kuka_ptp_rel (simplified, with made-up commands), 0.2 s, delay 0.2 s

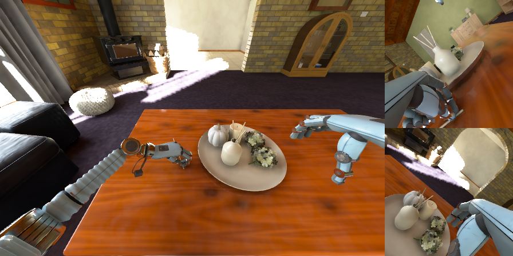R joints -27 86 81 144 75 -68 51, 518 -300 283, 0 0 -100, 100 0 0, 108, tips 16 23 126, 25 155 127, 7 155 127, -11 156 122, -28 156 103. L joints 59 45 -24 84 95 -54 -58, 681 48 15, 6 -17 -98, -30 94 -18, 0, tips 17 -86 124, 25 -94 127, 7 -95 126, -10 -63 69, -21 -61 60. Torso joints 22. Camera 311 0 526, 78 0 -63, 0 -100 0

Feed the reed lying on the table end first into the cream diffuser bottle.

L: PTP_REL {A1 0.84, A2 -0.60, A3 -0.27, A4 -1.04, A5 -0.17, A6 -0.08, A7 -0.14}
L: SET_ring({ring_x 0.2, ring_y 0.3, ring_z -2.3})
L: SET_little({little_x 0.1, little_y -0.2, little_z -2.7})
